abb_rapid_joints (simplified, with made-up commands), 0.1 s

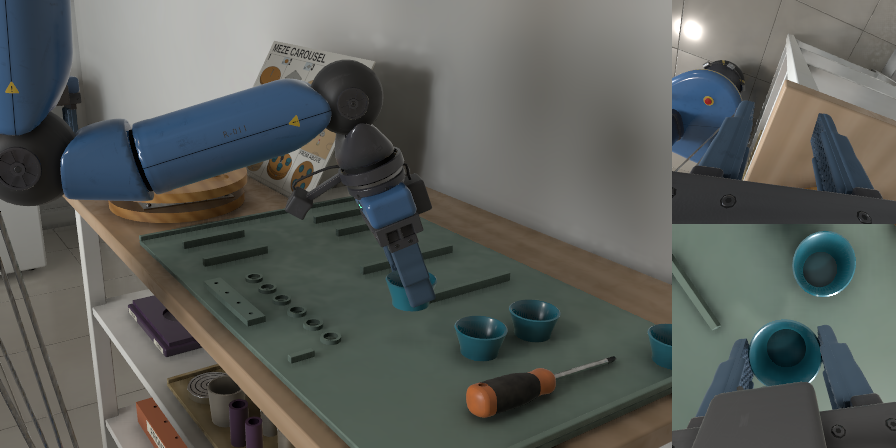R joints 38 -12 117 0 -85 0, 358 -436 79, 27 -22 -94, -62 -79 1, 56. L joints 36 10 96 0 -107 -131, 416 457 82, 0 0 -100, 100 -9 0, 50. Torso joints 818. Base. Camera -285 -901 429, 70 63 -34, 67 -74 0
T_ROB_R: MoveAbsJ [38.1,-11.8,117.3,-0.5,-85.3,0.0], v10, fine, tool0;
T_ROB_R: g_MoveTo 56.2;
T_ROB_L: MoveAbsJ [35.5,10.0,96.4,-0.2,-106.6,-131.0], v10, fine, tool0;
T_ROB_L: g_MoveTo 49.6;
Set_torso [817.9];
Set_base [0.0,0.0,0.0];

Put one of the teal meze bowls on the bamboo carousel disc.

T_ROB_R: MoveAbsJ [28.4,-10.4,116.7,0.2,-86.3,-0.1], v400, fine, tool0;
T_ROB_R: g_MoveTo 50.7;
Set_base [0.0,-0.1,0.0];
